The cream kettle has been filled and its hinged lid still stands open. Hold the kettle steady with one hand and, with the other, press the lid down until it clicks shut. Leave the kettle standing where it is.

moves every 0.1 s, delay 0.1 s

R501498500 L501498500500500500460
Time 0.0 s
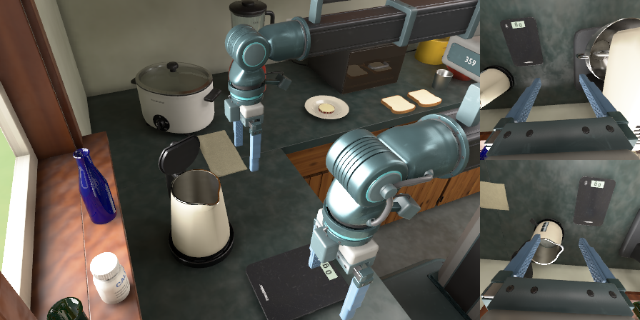C540 R504628401501600500537500407080e528565412 L535628324500600501537501407080e559565333

R499498504499498501500 L499498504500500502460
R496498511497494502500 L496498511500501505460
R493497518495489502500 L493497519500502508500
R489497523494485504500 L490496524499502510460
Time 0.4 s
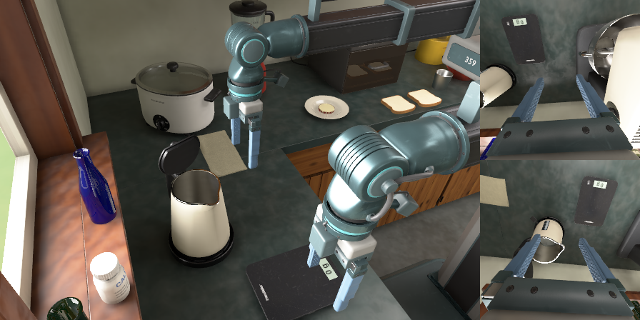C540 R502628406499600496546497411080e527565418 L533628329493600501536503407053e561565337

R486496525493484505500 L489495527499502512460
R486496525493483505500 L488494528499503513460
R485495524494483506500 L488492529499503512500
R485495522495483506500 L487491531499503512500
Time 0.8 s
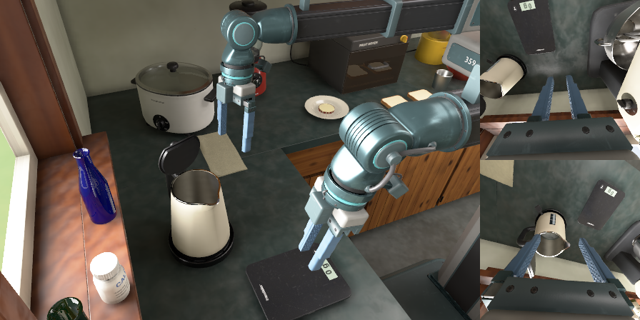C540 R495627416493599484567493426080e524565433 L527626341476597500531508405011e567565348

R485495520495483506500 L486490531499503512500
R485495519495483507500 L486490532499503512500
R486494517495483507500 L487490533499503510500
R486494515496484508500 L488491533499503509500
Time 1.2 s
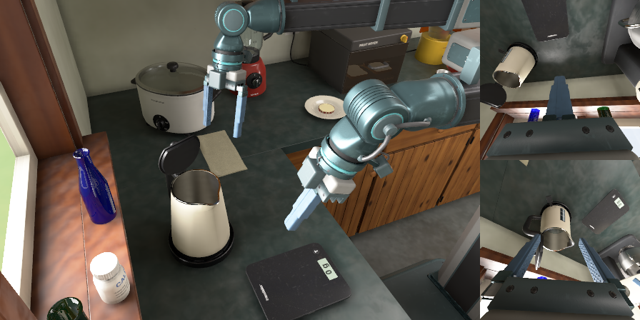C540 R488625425490596474585495447080e520565446 L521623355460592500525511404000e571565361

R486493514497484508500 L488491533498503507500
R487493512497483508500 L488493533498502506500
R486493511497483508500 L488494533499502505500
R486493510497484509500 L488494533499503504500
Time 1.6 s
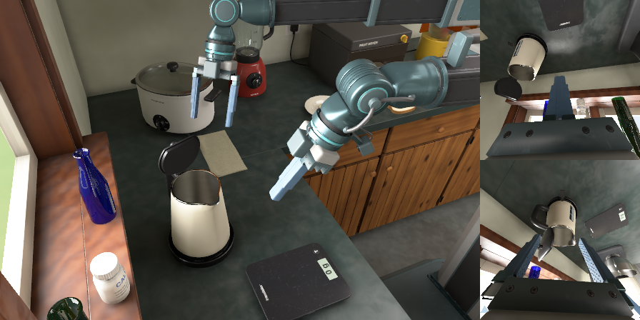C540 R481623430486593466595504471080e516565455 L515620370452588499521510403000e571565374

R485493509498484509500 L488495533498503503500
R484493508498483509500 L489495533498503503500
R483493507498484510500 L489495533498503503500
R483493507499484510500 L489495533498503503500
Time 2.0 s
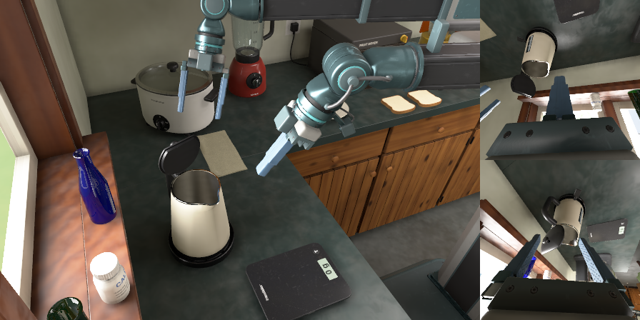C540 R473621434482589459598517495080e511565462 L509619385448585498516508402000e567565386

R482492505499484510500 L489495533498503503500
R481492505499485510500 L489495533498502502500
R480492504500485511500 L489495533499502502500
R480492502500484511500 L489495533499503502500
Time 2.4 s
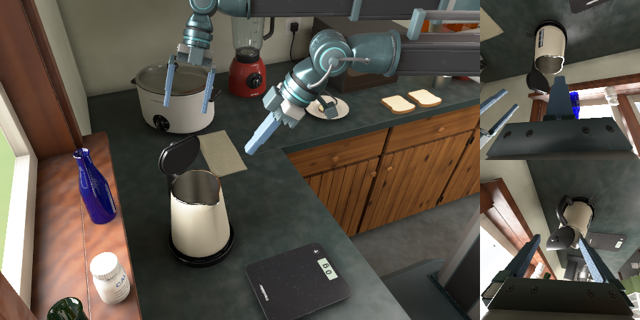C540 R464619436479586453593533518080e504565467 L504618400445583498512505401000e564565399

R480492501500485511500 L489496532498503502500
R480492500500485511500 L489496532498503501500
R479492499501485511500 L489496533498503501500
R479492498501485511500 L489496533498502501500
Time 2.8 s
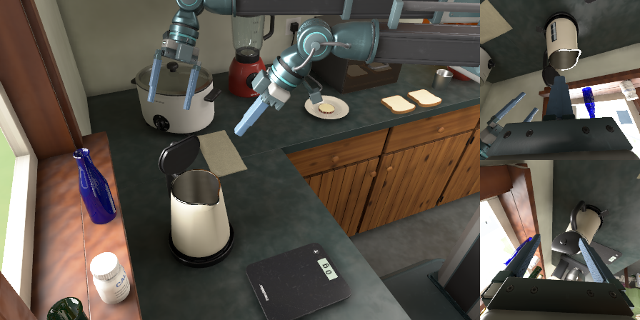C540 R455617437477582448579547539080e495565470 L498617414443582498508502400000e559565412

R481493497501487511500 L490497530499502501500
R483494496501489510500 L492497526499502501500
R487494495501491507500 L494497519499502501500
R492495496500493505500 L496498515
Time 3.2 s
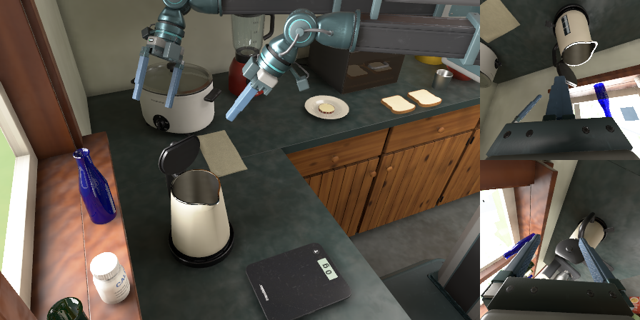C540 R446615435475579444564556552080e488565471 L494617426443582497505500400000e555565422

R496496498500496503500 L499498508500501500500
L501498503
hold
hold
hold
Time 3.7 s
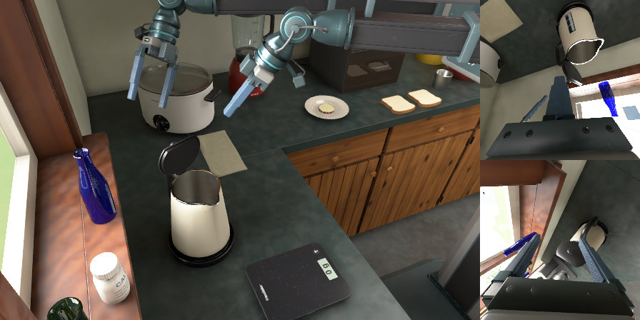C540 R445615435475579443561558554080e487565471 L493617429443582498504500400000e554565424

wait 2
R502500499 L502501499
R502506499e499508499 L502506499e499508500
R501512499e499515499 L501512499e499515500
R501517499e499519499 L501518499e498519500
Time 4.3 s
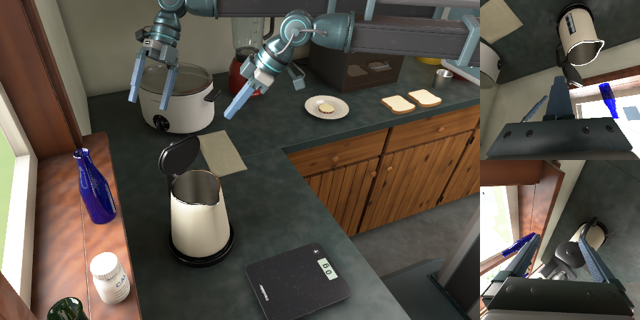C540 R445618435475579444561558554080e487568471 L493620429443582498504500400000e554568424

R501522499e499521498 L501522499e497521500
R502526499e498522496 L502526500e495522500
R502525499500500501500e498522497 L502525500e496522500
R502524499e499521498 L502525499e497521500
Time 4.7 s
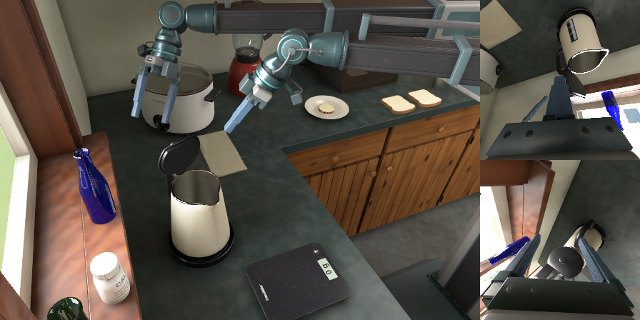C540 R445629435476580445561557555080e486578470 L493631429444583498504500400000e553578424

R502522500e498521500 L502523499e498521500
R501522500e498521501 L501522499e499521500
R501523500e497521500 L501524499e498521500
R501523499e498521499 L501523499e498521500
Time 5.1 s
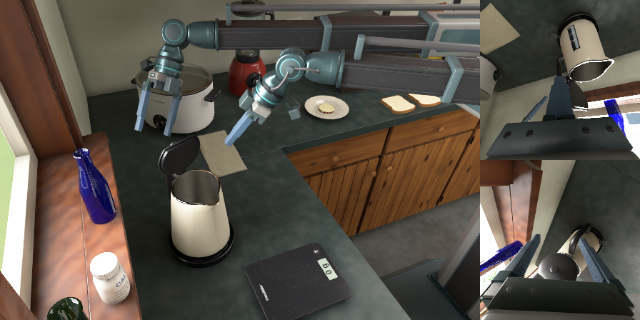C540 R445639435475580445561557556080e486588470 L493641429444583498504500400000e553588424

R502522499e498521500 L502522499e499521500
R502522499e499521500 L502523500e499521500
R501522500e498521500 L502523500e498521501
R501523500e498521500 L501524500e498521500
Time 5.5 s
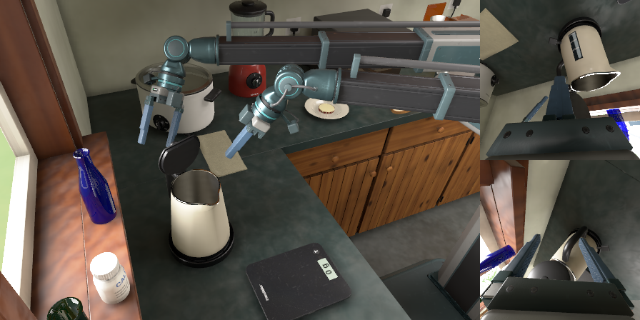C540 R445649435475580445561557555080e486598470 L493651429444583498504500400000e553598424

R501522499e498522500 L501523499e498522500
R502522499e498521499 L501523499e499521500
R502520499e499521501 L502520499e500521500
R502516500e500521503 L502516499e503521500
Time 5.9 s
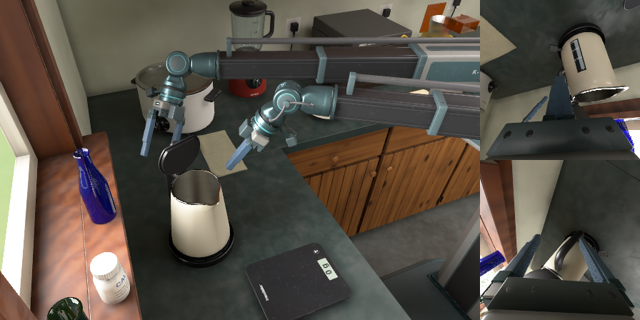C540 R445659435475579445561557555080e487608470 L493661429444583498504500400000e553608424

R501509500e499514503 L502510500e502514500
R501502500e498505501 Le499505501
hold
L501497499
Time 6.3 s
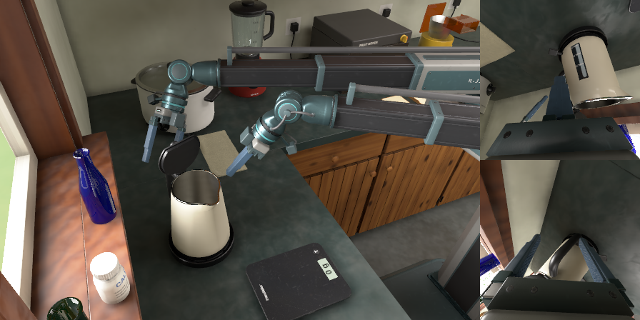C540 R445662435475579444560558554080e487612471 L493664429443582498504500400000e554612424

hold
hold
R506498493500499499500 L500493500500500504500
R510498487499498498500 L499487500499500508500
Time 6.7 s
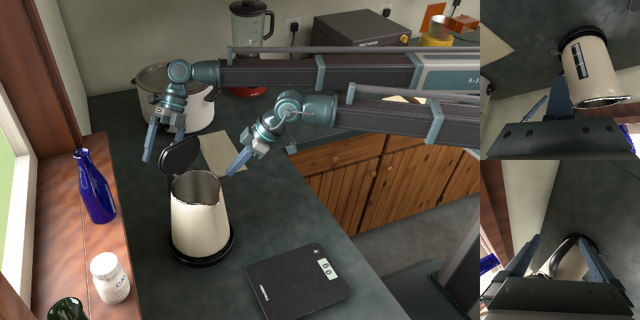C540 R446662434476579444560558555080e487612470 L492663429441581498504500400000e555612424

R514497481499497496500 L498481500499499512500
R516497479498496495500 L496475501500499515500
R516497479498496496500 L494472501499500517500
R514497482499497497460 L493470500499500517500
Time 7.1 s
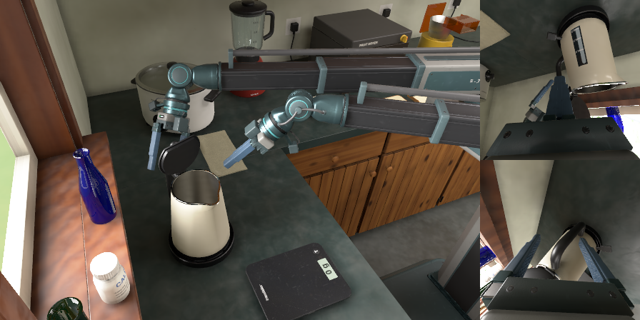C540 R452662426483579441561555557080e488612464 L490654429425567496505500400000e562612425

R511498486499497497460 L491469501499500517500
R508497490499498498460 L488467501499500517500
L485466501500500517500
R503498498500500500460 L482465500500500517500
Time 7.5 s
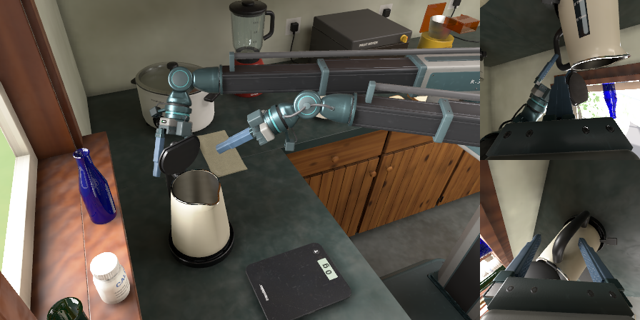C540 R455662421488579439561554558063e489612461 L484641430411546495505500400000e565612426

R502498499500500500460 L474465500499500516500
R501498499500500500460 L468468499499500515500
R500498500500500500466 L466476497500500511500
R501498501 L469485496500500506500
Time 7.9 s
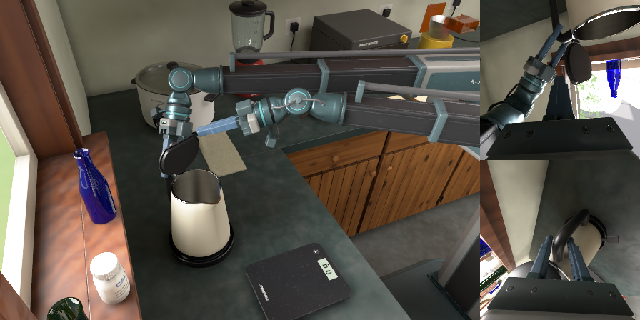C540 R455662420488579439562554557028e488612461 L471629429404527495505500400000e556612426

L476492497500499503500
L483495498
R501499502 L492497498500500501500
hold
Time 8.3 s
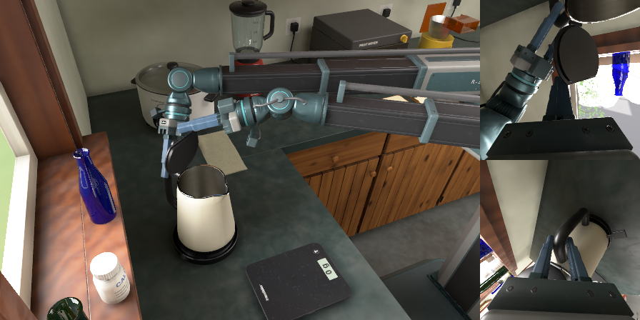C540 R455662420488579439563553557025e488612460 L463627428403524494506500400000e548612426

hold
hold
L506498499
R502499503 L513499500
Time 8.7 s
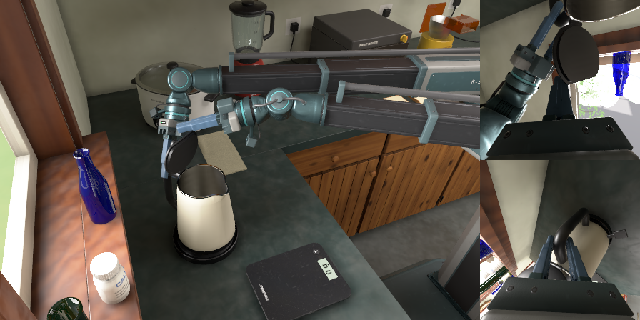C540 R455662420488578439563553557025e488612461 L464627428403524494506500400000e549612426

L522499501
L527499499499500499500
L530501494
L529503488500501498500
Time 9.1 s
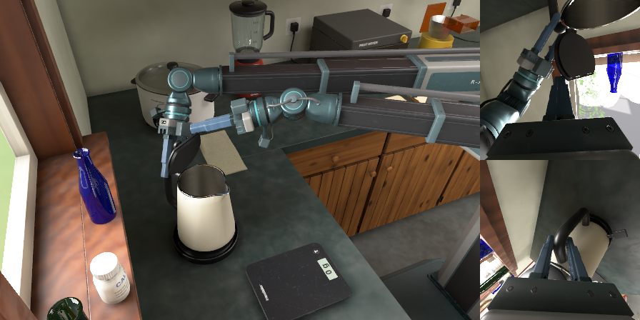C540 R455662420488578439563553556025e488612461 L474628427403525494506499400000e560612425

L523508480500501496500
L515512474501500493500
L509518473501500491500
L507522474500500489500
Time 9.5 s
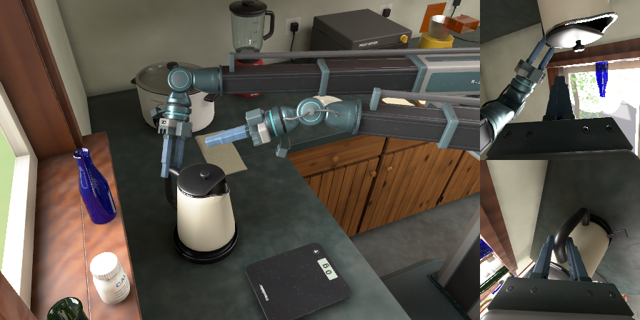C540 R455662420488578439563553556025e488612461 L481634417406534495505500400000e565612416

L507523478500499488500
L507523483501499488500
L505520489501500489500
L503517492500500490500
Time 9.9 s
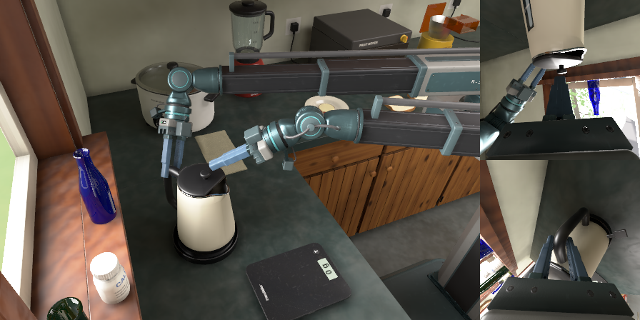C540 R455662420488578439563553556025e488612461 L484644410414550495505500400000e563612409

L502512496500500493500
L502508498501500495500
L502506498500500496500
L501505499500500497500
